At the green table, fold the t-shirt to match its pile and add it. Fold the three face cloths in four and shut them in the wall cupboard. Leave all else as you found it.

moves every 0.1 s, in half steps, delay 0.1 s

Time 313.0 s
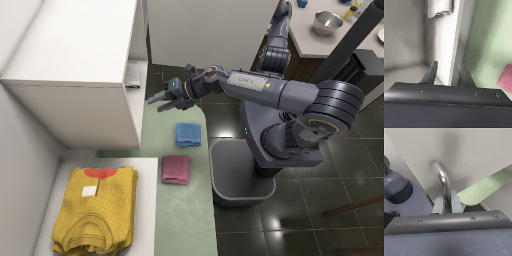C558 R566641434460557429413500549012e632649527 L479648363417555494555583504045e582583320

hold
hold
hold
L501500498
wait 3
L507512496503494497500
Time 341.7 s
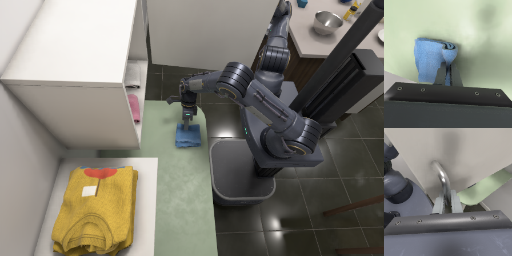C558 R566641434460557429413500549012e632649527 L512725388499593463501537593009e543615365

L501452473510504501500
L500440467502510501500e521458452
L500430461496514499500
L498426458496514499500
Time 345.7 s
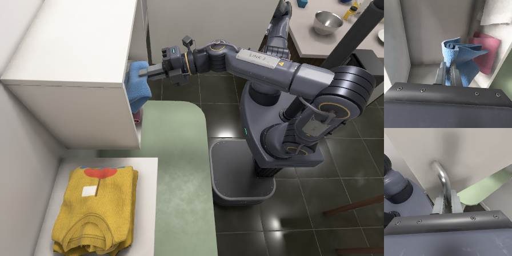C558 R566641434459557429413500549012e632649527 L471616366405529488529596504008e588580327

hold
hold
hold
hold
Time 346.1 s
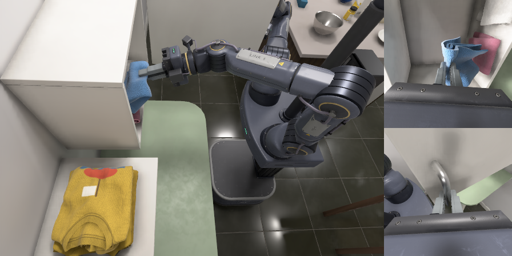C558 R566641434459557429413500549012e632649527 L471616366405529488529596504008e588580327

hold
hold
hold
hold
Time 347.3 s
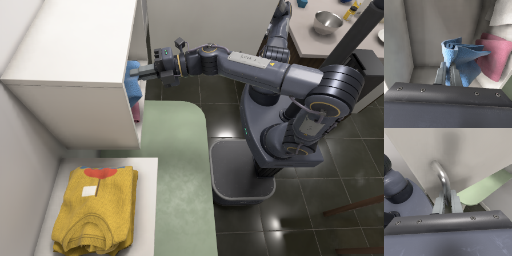C558 R566641434459557429413500549012e632649527 L463615365403521488520598503008e582581329

L460494494498500514500e464514503
L460494494498500514500
L459494491499500512500
L458496493499500510500
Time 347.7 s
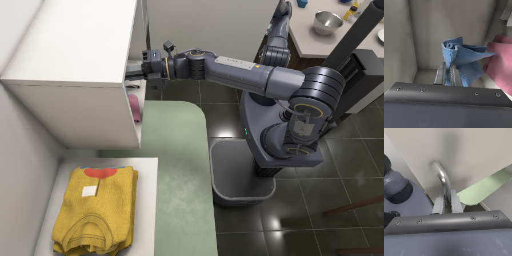C558 R566641434459557429413500549012e632649527 L453614364401512488511599502008e574585331

L456496493498500508500
L453498492
L453498492499500504500
L454500492501500504500
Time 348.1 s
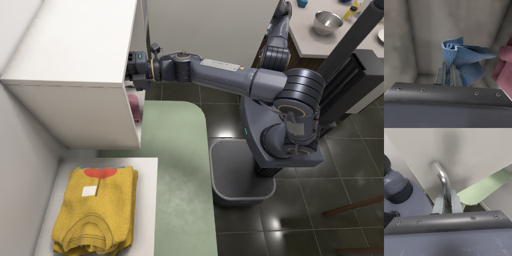C558 R566641434459557429413500549012e632649527 L442614363401508487508600501008e567589333

L454498492501500504500
L453498492499500504500
L454498492499500504500
L456498493499500504500
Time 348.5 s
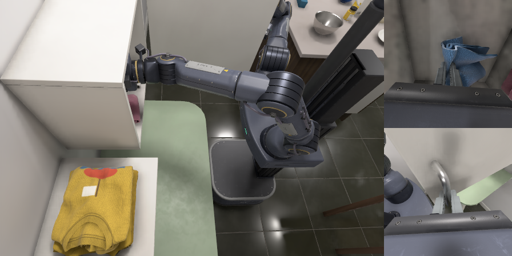C558 R566641434459557429413500549012e632649527 L432614362401506487506600501008e559594336

L467498493
L483498495
L495498497501500502500
hold
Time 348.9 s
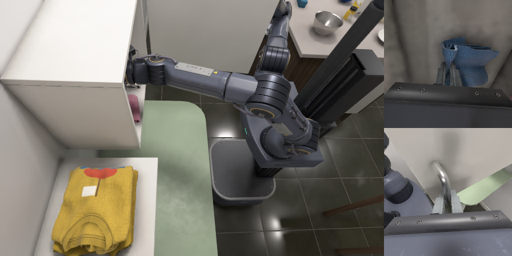C558 R566641434459557429413500549012e632649527 L426615361401505487505600501008e555597337

hold
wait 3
L505504497
L504514499501500498500
L504524499
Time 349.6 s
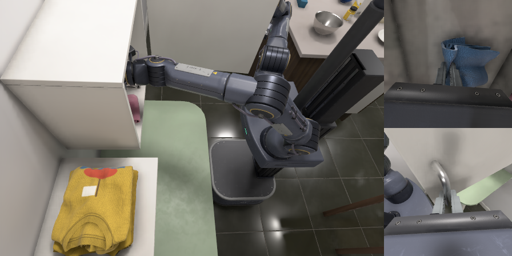C558 R566641434459557429413500549012e632649527 L426616361401505487505600501008e555597337

L504532499501500496500
L507534498501500496500
L509532498500500494500
L512530501500500494500
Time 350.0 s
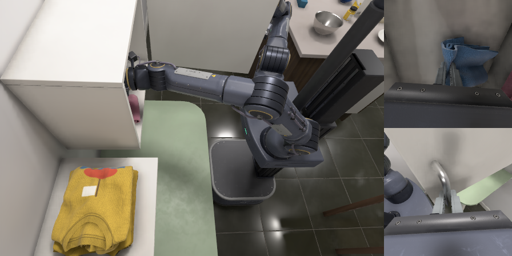C558 R566641434459557429413500549012e632649527 L427624361401509487509600501008e554598337

L516528502502500492500
L522522502502500492500
L531518502502500492500
L537514501502500494500
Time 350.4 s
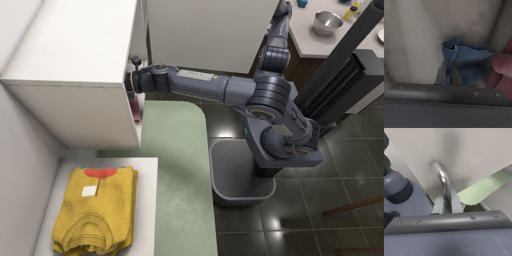C558 R566641434460557429413500549012e632649527 L432629362402515487514599502008e556596336

L539512502500500494500
L539512502500500492500
L539514502502500492500
L539514502502500494500
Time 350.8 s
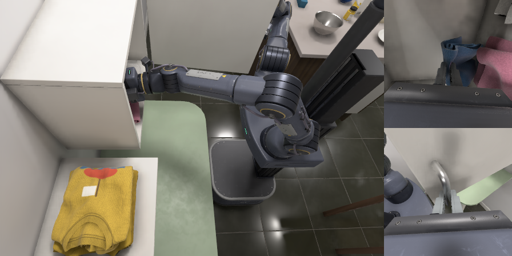C558 R566641434460557429413500549012e632649527 L440632363403519488519598503008e561593334

L538514504502500494500
L538514504502500492500
L537518501500500492500
L534522503500500492500
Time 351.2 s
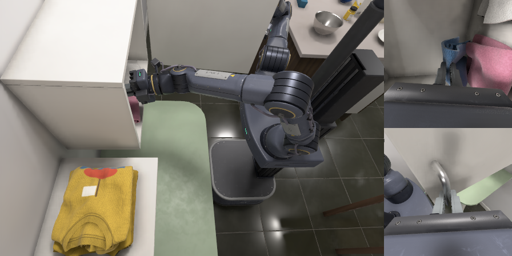C558 R566641434460557429413500549012e632649527 L448636364404524488524597503008e565590333

L530524504502500492500
L528524503503500490500
L529524501501500488500
L527524501502500486500
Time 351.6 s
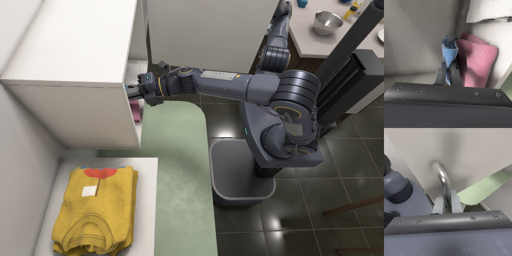C558 R566641434460557429413500549012e632649527 L454642365406531488531595504008e567588332

L521522499502500486500
L515516500501500490500
L509508498502500494500
L507504498
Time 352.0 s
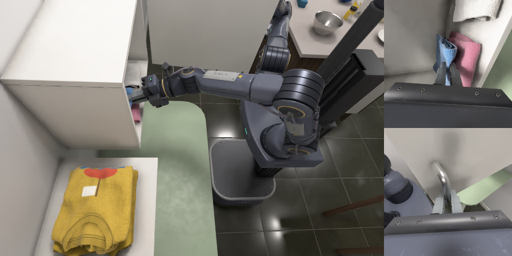C558 R566641434460557429413500549012e632649527 L457645365408538488538592505008e568588332

L505500497501500498500
L502498499
hold
hold
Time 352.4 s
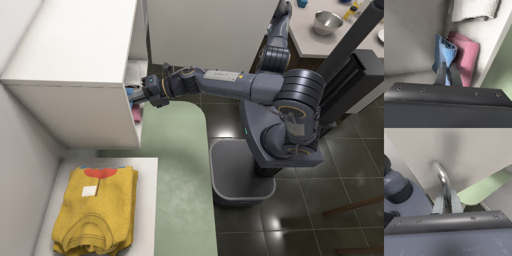C558 R566641434460557429413500549012e632649527 L457645365409539488538592505008e568588332

L502500499500500500510
hold
hold
L503498497
hold
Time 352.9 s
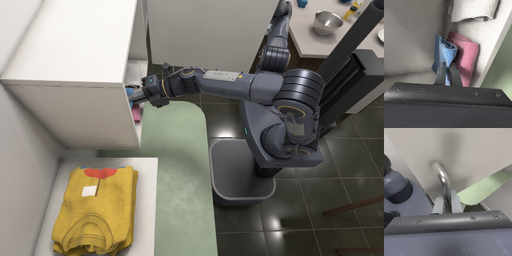C558 R566641434460557429413500549012e632649527 L457646365408539488538592505016e568588332

hold
L502498499500500500506
hold
L502496499500500500503
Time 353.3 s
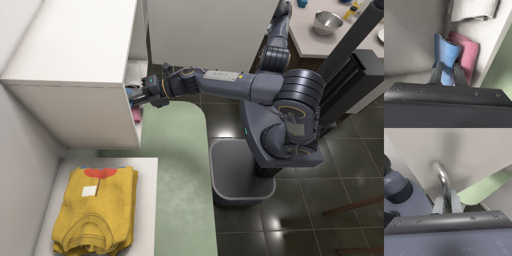C558 R566641434460557429413500549012e632649527 L457646365409539488538592505024e568588332

hold
L502494499
L509494498
L515496500
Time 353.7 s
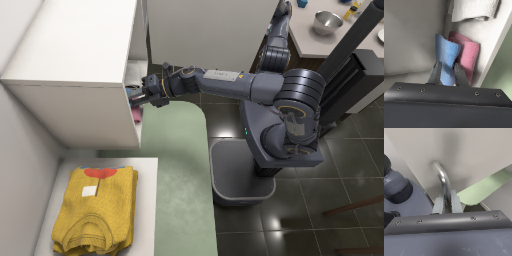C558 R566641434460557429413500549012e632649527 L457645365409539488539592505027e569587332

L522498502
L532498502
L543492503
L547490504
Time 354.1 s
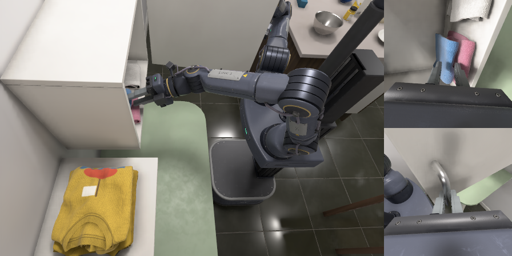C558 R566641434460557429413500549012e632649527 L463645366409539488539592505027e573585331

L539486502501500498500
L529484499501500496500
L531478500502500492500
L537470499503500490500
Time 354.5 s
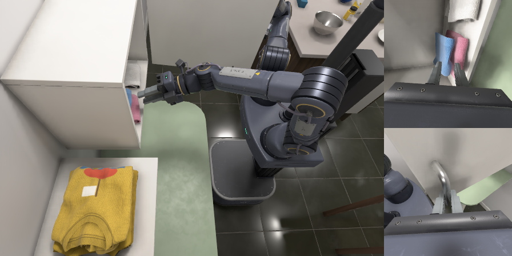C558 R566641434460557429413500549012e632649527 L470642366409541489540591505027e579582329

L540464496501500488500
L535464493501500488500
L531460492501500490500
L527460491503500490500
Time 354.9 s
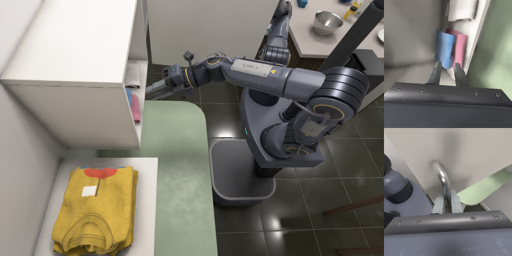C558 R566641434460557429413500549012e632649527 L478634366413548489548587506027e588580326

L519468492502500492500
L512482495
L505492497
hold
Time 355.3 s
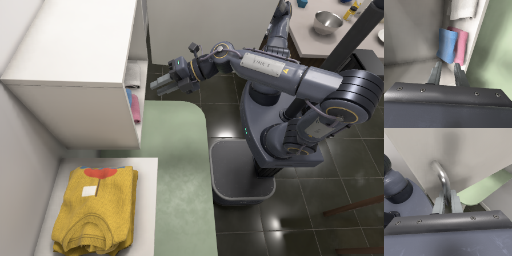C558 R566641434460557429413500549012e632649527 L481628365415552490552585507027e591579324

hold
hold
L488496497499500502500
L470494494498502506500
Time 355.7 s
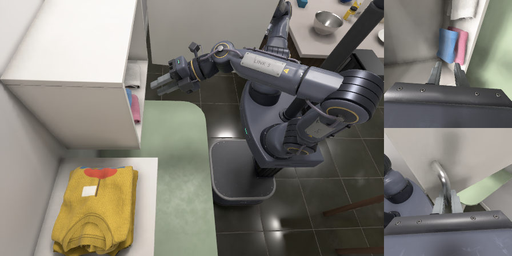C558 R566641434460557429413500549012e632649527 L480628365415552490551586507027e591579325

L452492494499504510500
L441488495499504512500
L433486495499504512500
L433488495499506512500
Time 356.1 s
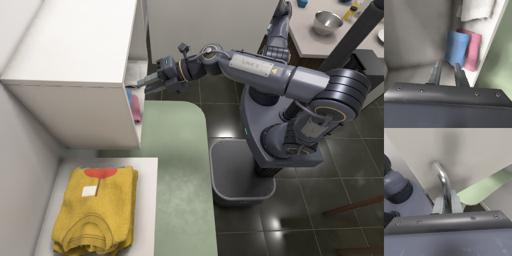C558 R566641434460557429413500549012e632649527 L468626364411545492545589504027e583581327

L436490494499504512500
L437492494499502510500
L439494496
L441496495501500504500
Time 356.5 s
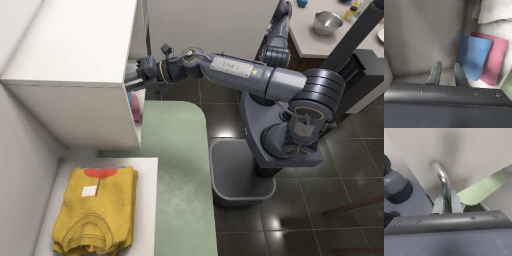C558 R566641434459557429413500549012e632649527 L453625363408539493539592503027e574585330

L439496495501500504500
L439496495498500506500
L439496495
L442496493501500504500
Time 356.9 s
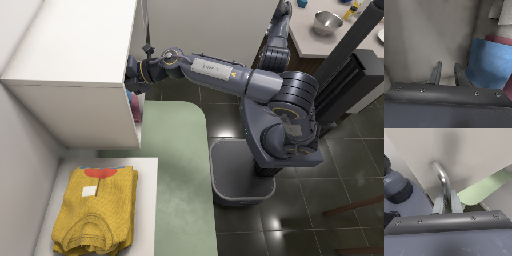C558 R566641434459557429413500549012e632649527 L439624363407537493537593502027e563591333

L440496493501500504500
L441496495501500504500
L459496498
L478496496499500504500
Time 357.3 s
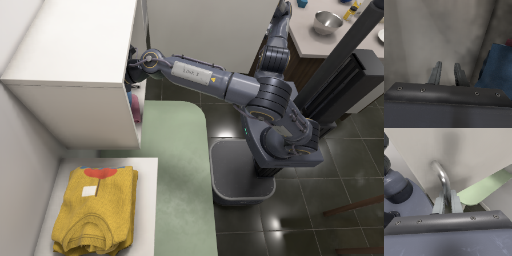C558 R566641434459557429413500549012e632649527 L427624362406535493535594503027e554599336

L491498496
hold
hold
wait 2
L519498499e509492488
